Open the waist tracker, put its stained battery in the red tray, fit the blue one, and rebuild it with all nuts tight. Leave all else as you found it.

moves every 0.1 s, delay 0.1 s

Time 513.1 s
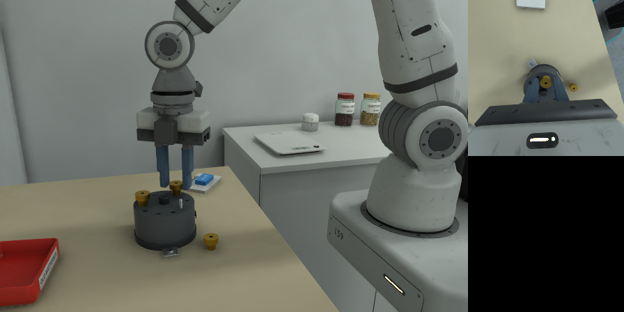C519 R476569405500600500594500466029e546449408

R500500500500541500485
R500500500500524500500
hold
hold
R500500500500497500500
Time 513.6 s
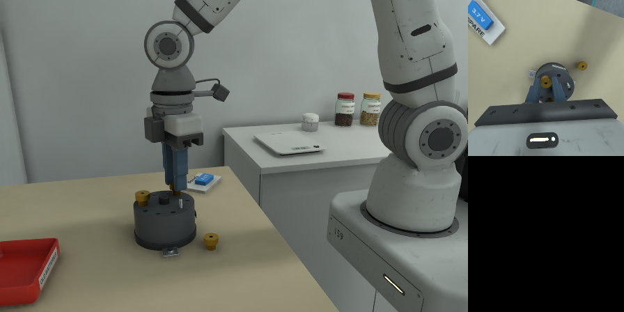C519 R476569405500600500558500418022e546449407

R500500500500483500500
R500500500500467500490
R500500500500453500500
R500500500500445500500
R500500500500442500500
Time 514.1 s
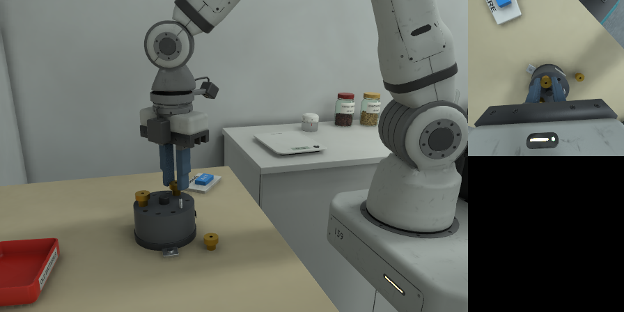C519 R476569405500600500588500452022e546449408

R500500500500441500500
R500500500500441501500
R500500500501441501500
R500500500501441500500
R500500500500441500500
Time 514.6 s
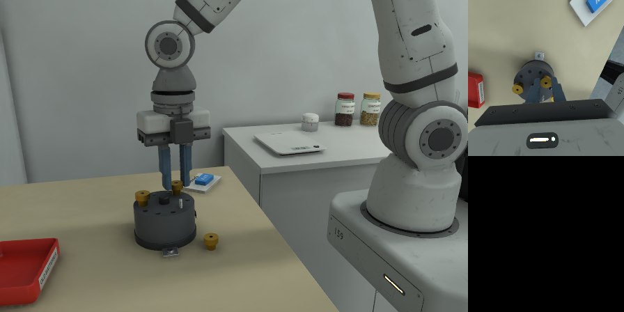C519 R476569405499600500583500556022e546449407

R500500500500441500500
R500500500500441500500
R500500500501441500500
R500500500501441500500
R500500500500441500500
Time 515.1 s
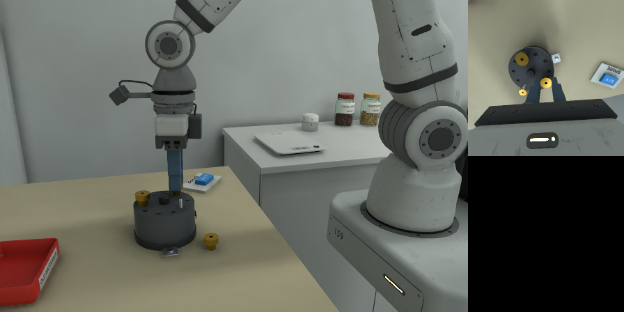C519 R476569405500600500486500599022e546449408

R500500500500441500500
R500499500501441500500
R500499500501441500500
R500499500500441500500
R500500499500441500500
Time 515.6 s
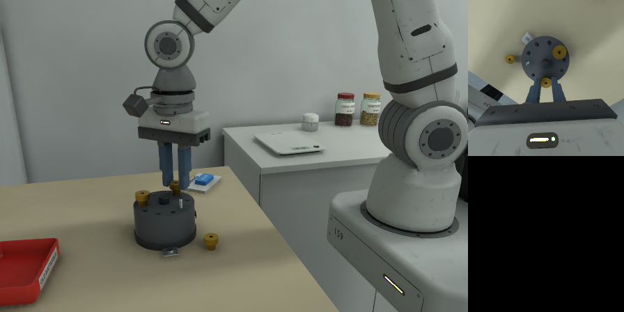C519 R476569405500600500405500531022e546449408

R500500499500441500500
R500499500500441500500
R500500500500441500500
R500500500500442501500
R500500500500449501500
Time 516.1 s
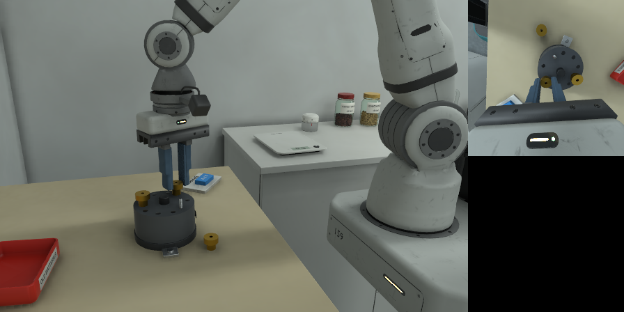C519 R476569405500600500430500429022e546449408

R500500500501459500510
R500500500501476500508
hold
R500499500500499500500
hold
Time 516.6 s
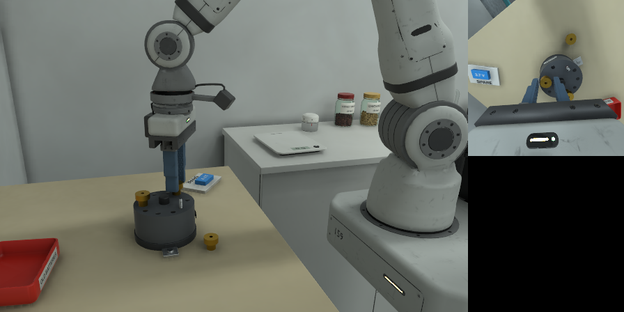C519 R476569405500600500483500401029e546449407

R500500500
hold
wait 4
R500500500500516500500
R500500500499534500500
R500499500499547500500
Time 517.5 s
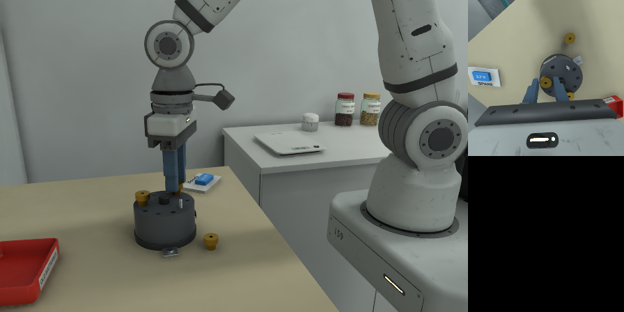C519 R476569405500600500474500403030e546449407

R501499500500555500500
R500500500500559500500
R500500500500559500500
R500500500500559500500
R500500500500559500500
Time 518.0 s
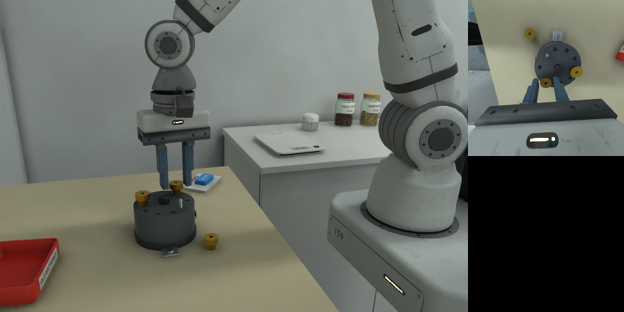C519 R476568405500600500404500471030e546449408

R500500500499559500500
R500500500499559500500
R501500500500559500500
R500500500500559500500
R500500500499559500500
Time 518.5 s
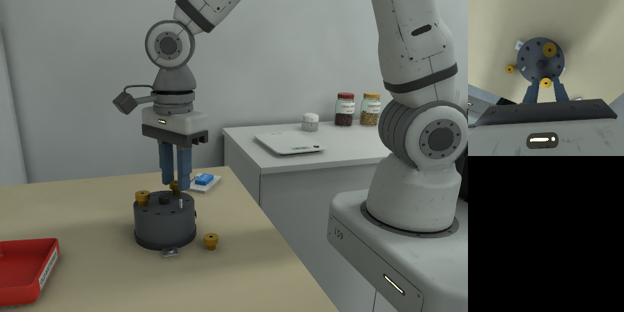C519 R476569405500600500431500573030e547449407

R500500500499559500500
R500499500500559500500
R500499500500559500500
R500500500499559500500
R500500500499559500500
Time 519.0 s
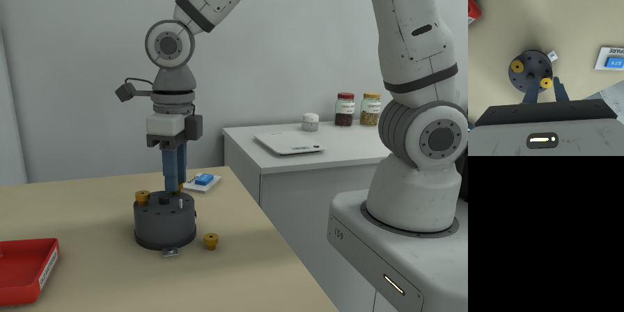C519 R476568405499600500535500594030e547449407

R500500500499559500500
R500500500500559500500
R501500500500559500500
R500500500499559500500
R500499500499559500500
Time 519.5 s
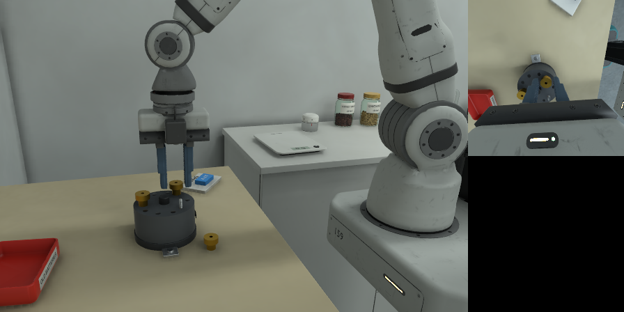C519 R476569405500600500600500510030e546449407

R500500500500557500500
R500500500500551500500
R500500500500541500485
R500499500500524500500
hold
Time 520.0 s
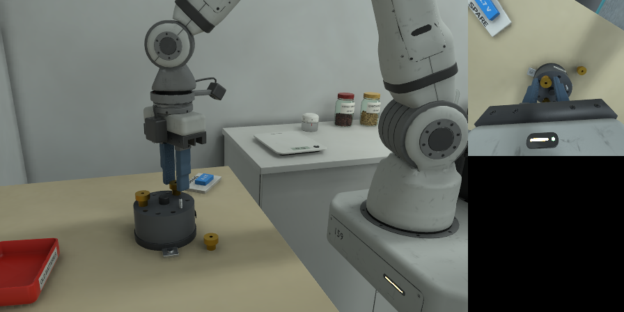C519 R476568405500600500564500423030e546449407

R500500500
hold
hold
R501500500500497500500
R501500500500483500490
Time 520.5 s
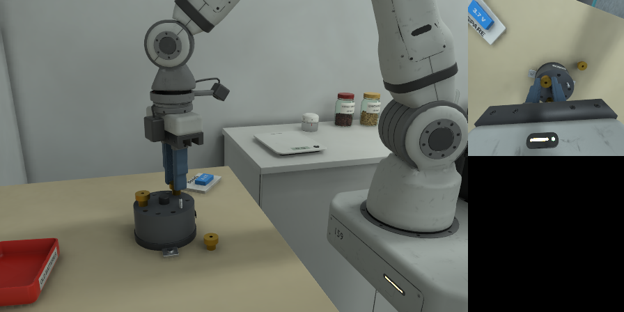C519 R476568405500600500558500419022e546449407

R501500500500467500500
R501500500500454500500
R500500500500445500500
R500500500500442500500
R500500500500441500500
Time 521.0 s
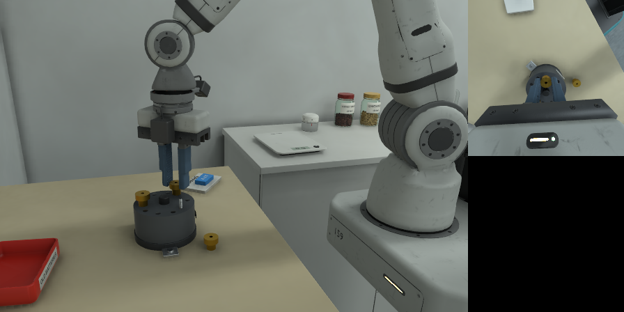C519 R476568405500600500596500472021e546449408

R500500500501441500500
R500500500501441500500
R500500500500441500500
R500500500500441500500
R500500500501441500500
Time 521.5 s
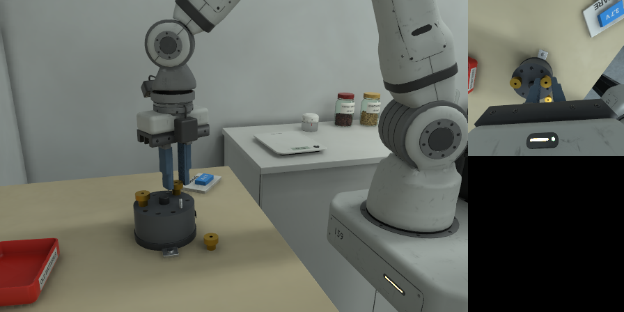C519 R476568405500600500568500573021e547449408

R500500500501441500500
R500500500500441500500
R500500500500441500500
R500500500501441500500
R500500500501441500500
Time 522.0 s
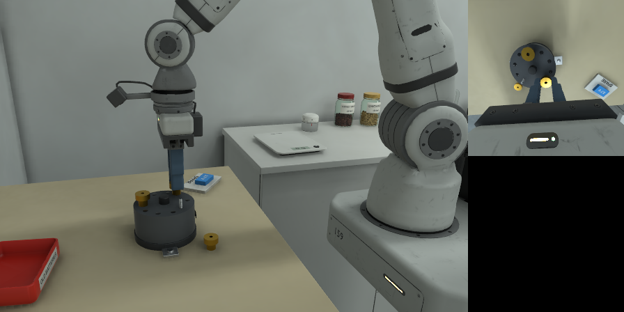C519 R476568405500600500465500594021e547449408

R500500499500441501500
R500500499500441501500
R500500499501441500500
R500500499501441500500
R500500499500441500500
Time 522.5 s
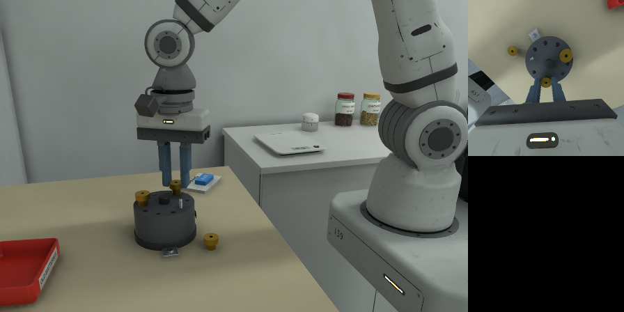C519 R476568405500600500400500510021e546449408

R500500499500441500500
R500500499500441500500
R500500499500442500500
R501500499500448500500
R501500499500459500510
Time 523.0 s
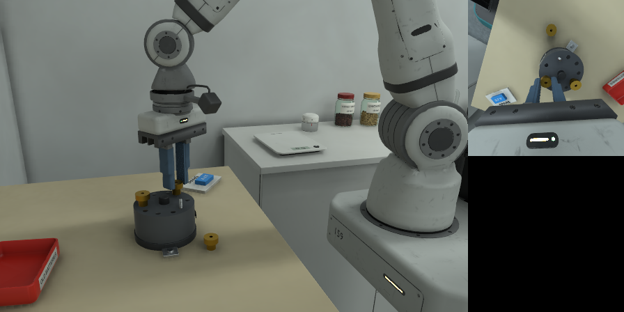C519 R476568405500600500447500415021e546449408

R501500500500476500508
hold
R500500500
hold
hold
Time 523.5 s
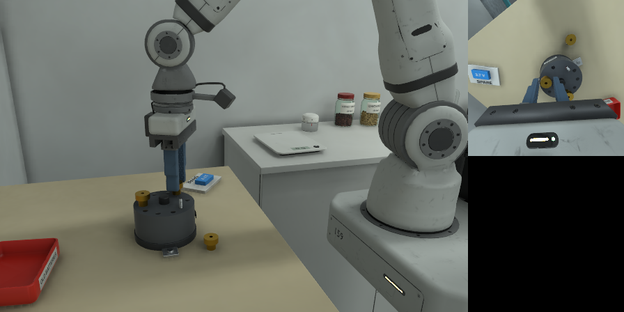C519 R476568405500600500484500401029e547449408

R500500500500512500500
R500500500500526500500
R500499500500541500500
R500499500500552500500
R500500500500557500500
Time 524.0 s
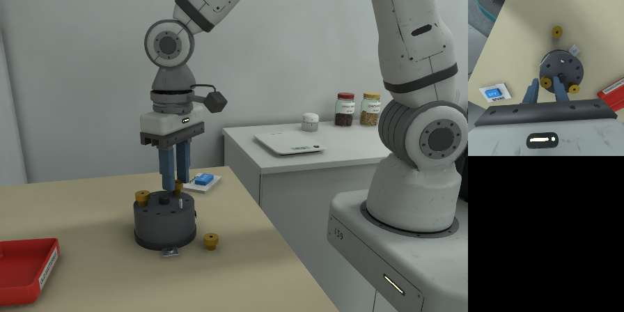C519 R476568405500600500441500419029e547449408

R500500500500558500500
R500500500500557500500
R500500500500557500500
R500500500499558500500
R500500500499558500500
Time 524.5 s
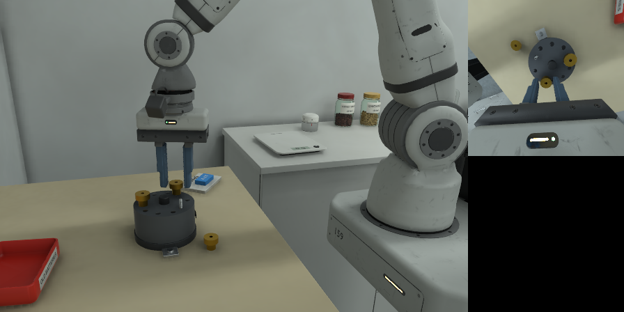C519 R476568405500600500401500515029e546449407

R500500500500558500500
R500500500500558500500
R500500500500558500500
R501499500500558500500
R500499500500558500500
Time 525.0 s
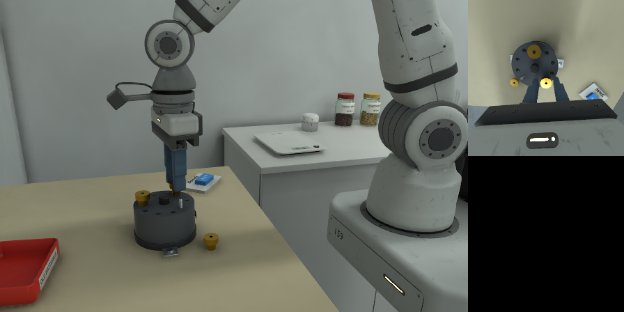C519 R476568405500600500468500595029e546449407

R500500500499558500500
R500500500499558500500
R500500500500556500500
R500500500500545500500
R500500500500532500485
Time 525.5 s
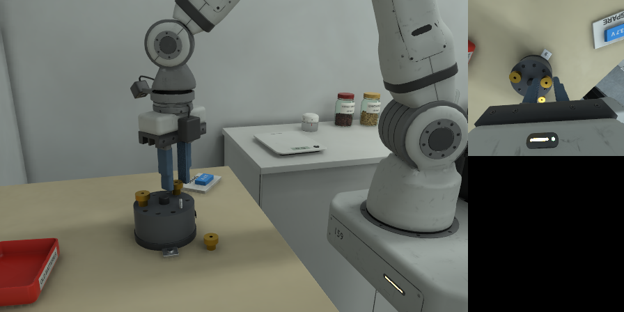C519 R476568405500600500567500575029e547449407

R500500501500518500500
hold
hold
hold
hold
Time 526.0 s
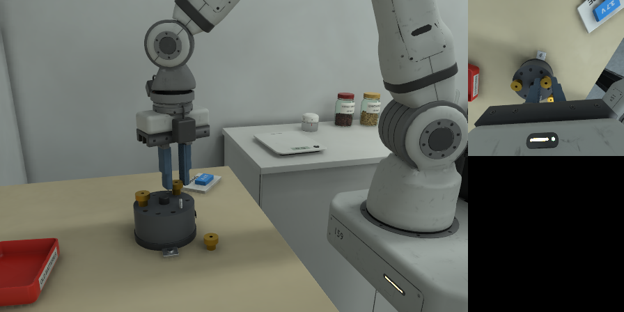C519 R476568405500600500582500558022e546449407

R500500500500498500500
R500500500500488500490
R500500500500475500500
R500500500500460500500
R500500500500448500500
R500500500500443500500
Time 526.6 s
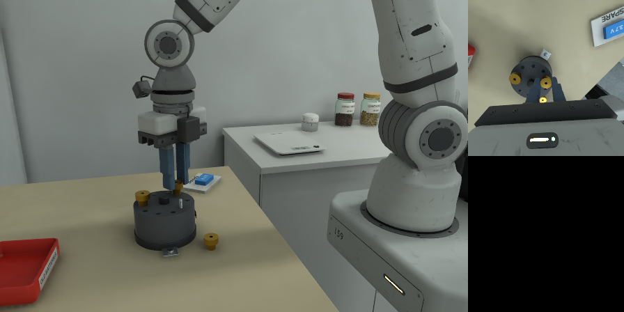C519 R476568405500600500556500583021e546449408

R500499500500442500500
R500499500500442500500
R500499500501442500500
R500499500501442500500
R500499500500442500500
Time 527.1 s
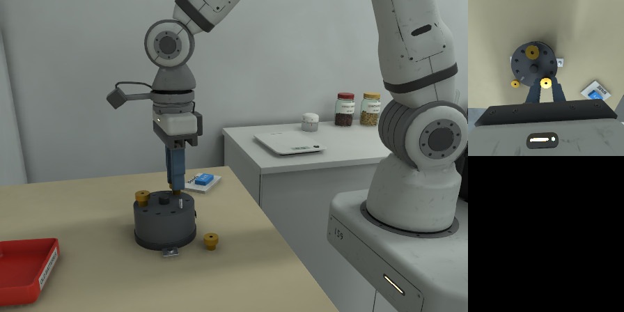C519 R476568405500600500452500588021e547449408

R500499500500443500500
R500499500501443501500
R500499500501442501500
R500499500500442500500
R500499500500442500500
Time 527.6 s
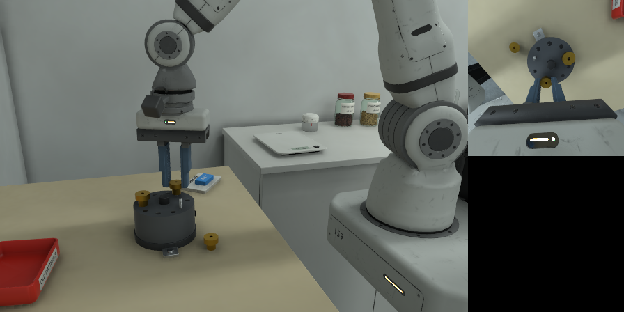C519 R476568405500600500400500499021e547449407

R500499500501442500500
R500498500501442500500
R500498500500444500500
R500498500500454500500
R500499500500467500500
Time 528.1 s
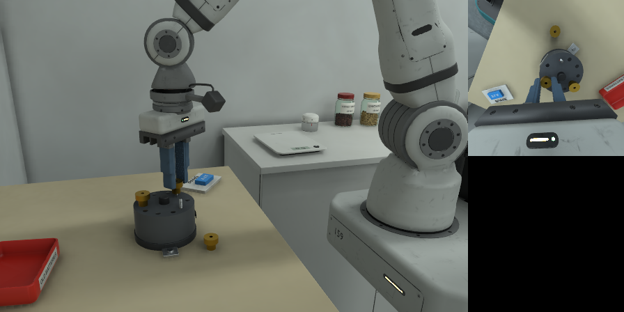C519 R476568405500600500454500411021e547449407

R500499500500482500500
hold
hold
hold
R501491500500512500500
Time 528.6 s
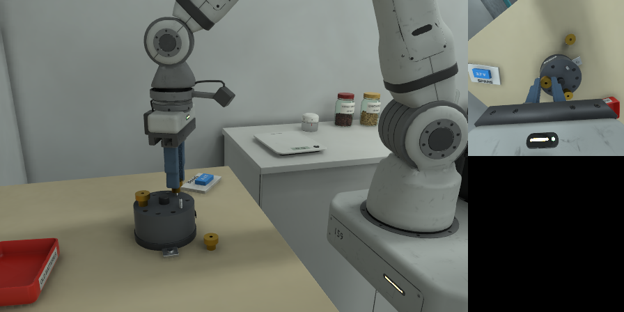C519 R476567405500600500484500401021e547448407

R501483500500525500500
R502479500500539500500
R503481499500550500500
R513486495499555500500
R524492491499556500500
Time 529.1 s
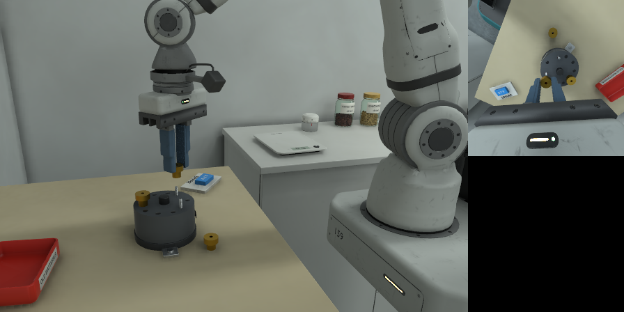C519 R477560405500600500434500425021e552447408

R532499489500555500500
R535506488500555500500
R530519490500556499500
R522530492499556499500
R511537495499556500500
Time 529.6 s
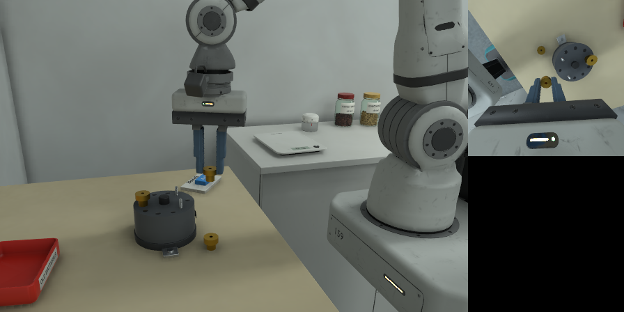C519 R493561399499600500402499519021e564444407

R505538498500556500500
R502534499500556500500
R500528500499554500500
R500520500499544500500
R500513500500532500500
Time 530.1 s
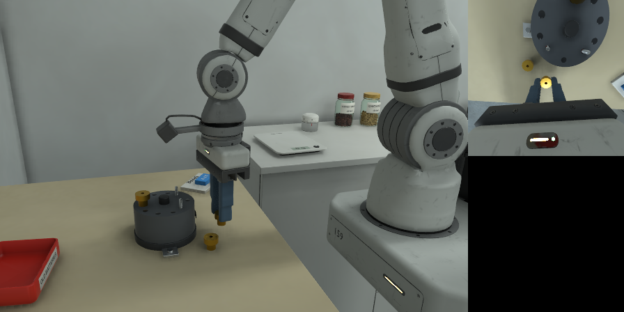C519 R496580398500600500468500595021e551447405

R500507500500517500500
hold
hold
R500500500
hold
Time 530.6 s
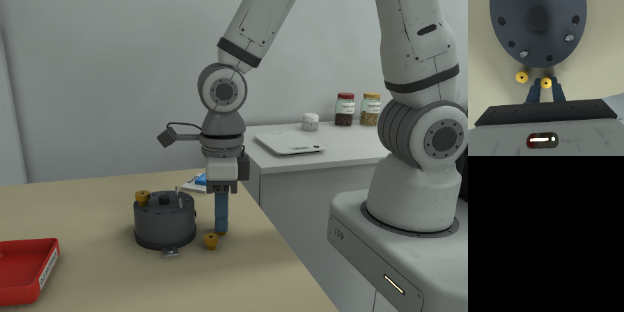C519 R496584398500600500497500600021e548448405

hold
hold
R500500500500500500511
hold
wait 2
R500499500
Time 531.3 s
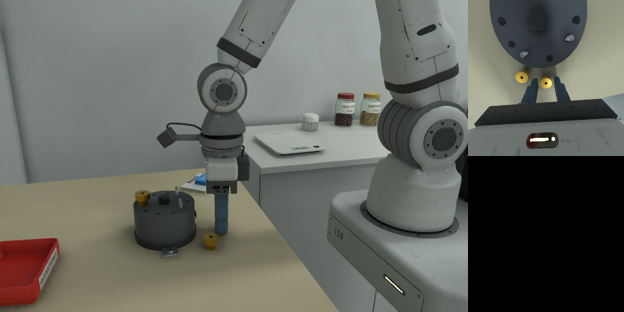C519 R496584398500600500497500600032e548448405

R500493500
R500485500500501500500
R500475500500510501500
R500467500500521500500
R496465500500535500500
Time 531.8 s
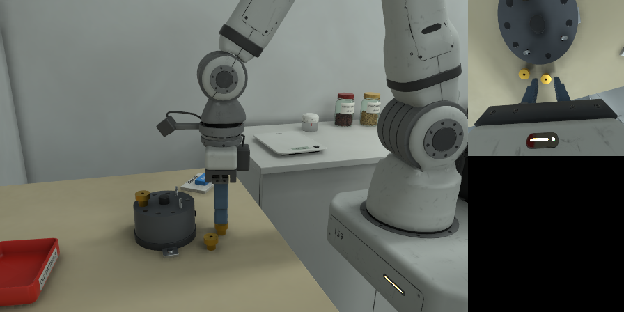C519 R496578398500600500503500600032e554446405

R491466499500548500500
R485472499499554500500
R479478498499555500500
R471485497500555499500
R464491496500555499500
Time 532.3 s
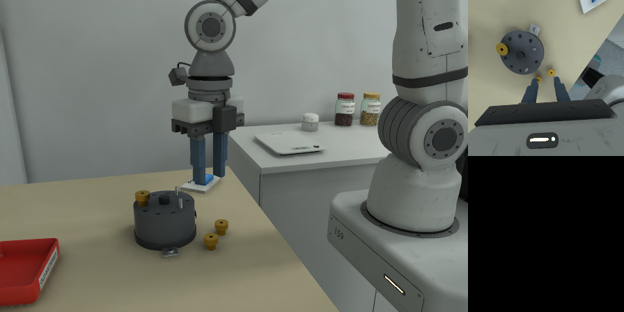C519 R489561397499600500578501562032e562445407

R461497496500556500500
R461502496500556501500
R466507497500555501500
R472511497499554501500
R481514498499546501500
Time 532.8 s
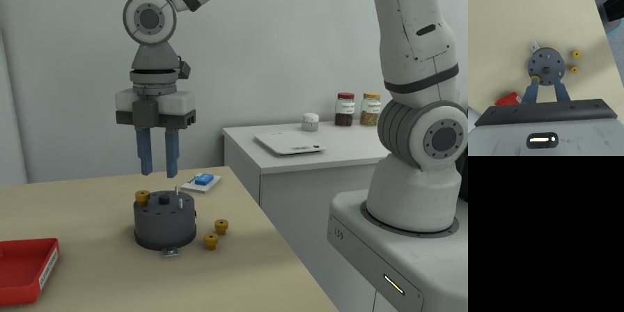C519 R470560395500600500593500464032e546449405

R490516499500535500500
R496516500500520500500
R499513500
R500508500
hold
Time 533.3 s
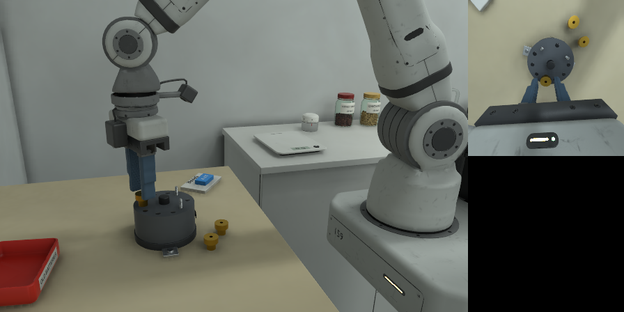C519 R464568395500600500561500421032e537453404

hold
hold
R500500500500500500480
hold
hold
hold
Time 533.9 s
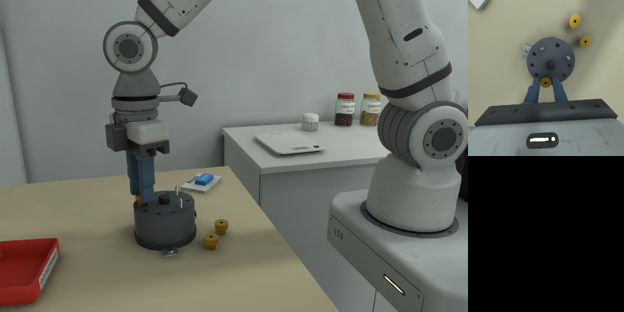C519 R464569395500600500562500421023e537453404

hold
hold
R501500500500494500500
R501500500500479500500
R501500500500462500500
R501500500500450500500
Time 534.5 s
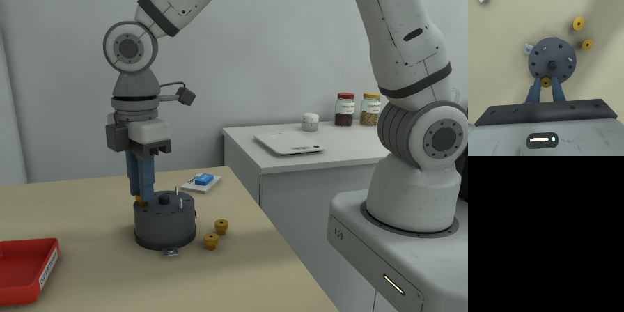C519 R464569395500600500572500430021e537453404

R500500500501444500500
R500500500501441500500
R500500500500441500500
R500500500500441500500
R500500500500441500500
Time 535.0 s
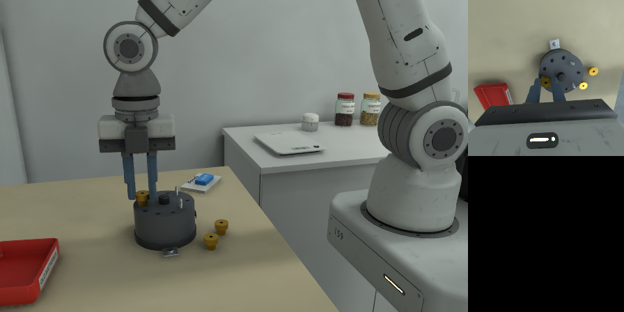C519 R464569395500600500597500526021e537453404

R500500500500441500500
R500500500501441500500
R500500500501441500500
R499500500500441500500
R499500500500441500500
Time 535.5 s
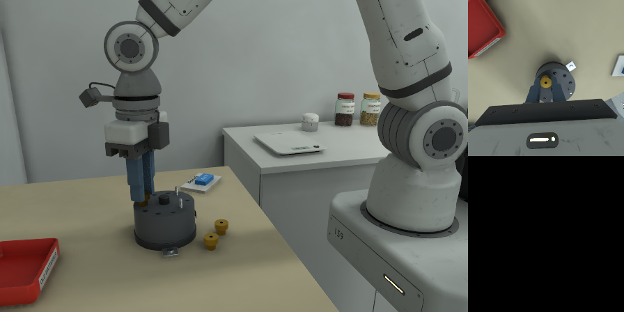C519 R464569395500600500519500598021e537453404

R499500499501441500500
R499500499501441500500
R499500499500441500500
R500500499500441500500
R500500499500441500500
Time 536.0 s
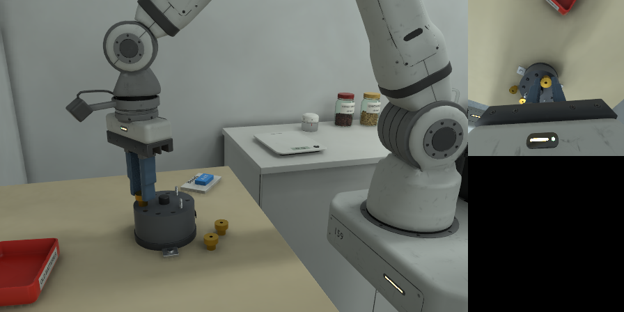C519 R464569395500600500421500561021e537453404

R500500499500441500500
R500500499500441500500
R500500499500441500500
R500500499500441500500
R500500499500441500500
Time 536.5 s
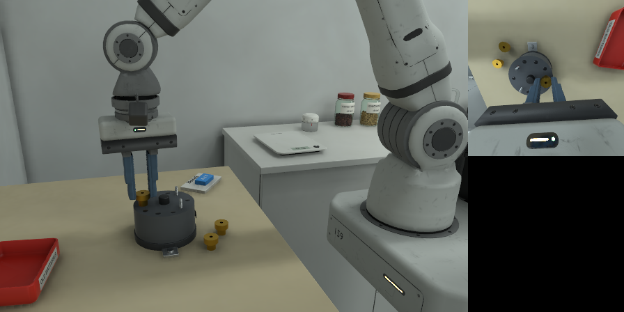C519 R464569395500600500410500456021e537453404

R501500499500443500500
R501500499500451500500
R501500499500464500510
R501500499500481500508
hold
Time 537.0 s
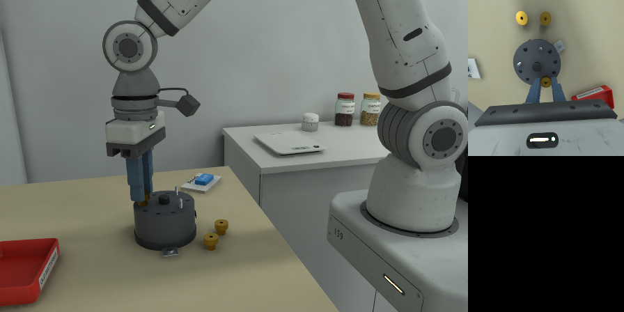C519 R464569395500600500483500402023e537453404

hold
hold
hold
R500500500500517500500
R500500500500535500500
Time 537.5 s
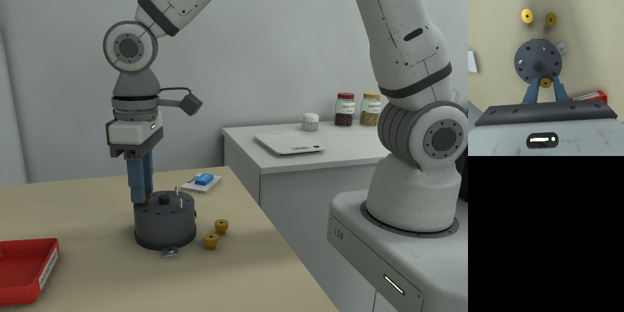C519 R464569395500600500485500401029e537453404

R500499500500547500500
R500499500500555500500
R500500500500558500500
R500500500500559500500
R500500500500559500500
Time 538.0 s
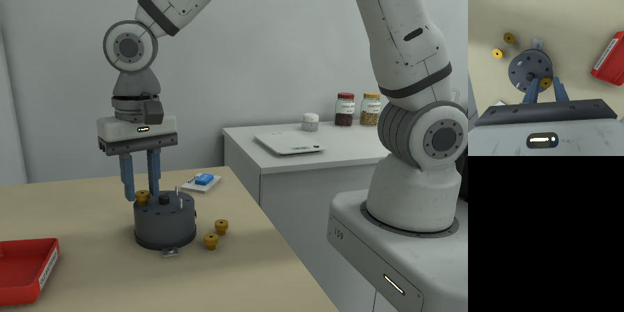C519 R464569395500600500410500456029e537453404

R500500500500559500500
R500500500500559500500
R500500500500559500500
R500500500499559500500
R500500500499559500500
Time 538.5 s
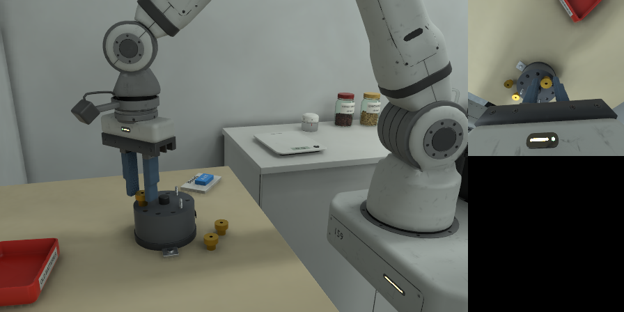C519 R464569395500600500421500561029e537453403

R500499501500559500500
R500499500500559500500
R500500500500559500500
R501500500500559500500
R500500500499559500500
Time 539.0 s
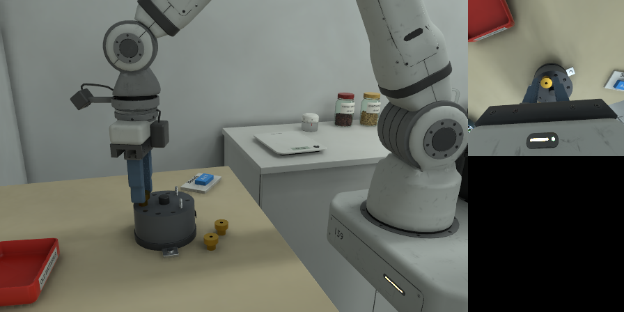C519 R464569395500600500520500598029e537453403

R500500500499559500500
R500500500500559500500
R500500500500559500500
R500499500500559500500
R500499501500559500500
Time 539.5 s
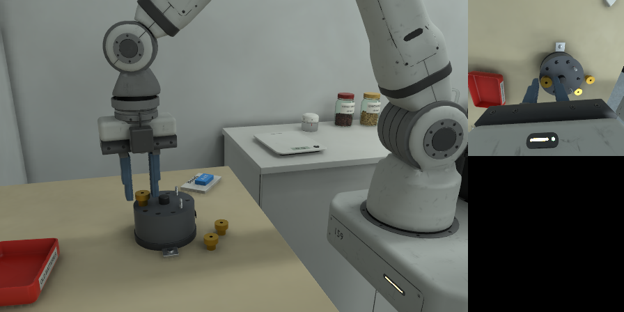C519 R464569395500600500597500525029e537453403

R500500500500559500500
R501500500499558501500
R500500500499551501500
R500500500500541500485
R500500500500524500500
